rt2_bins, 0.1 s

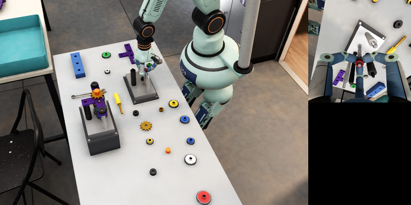R 300 -12 122, 0 0 -100, 98 -20 0, 16, tips 0 -16 131, 14 8 131, -14 8 131. Base. Camera 808 974 1147, -33 -58 -75, -87 49 1

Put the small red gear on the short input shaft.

0 128 128 119 128 128 128 252 128 128 128 128 128 128 128 128 128 128 128 128
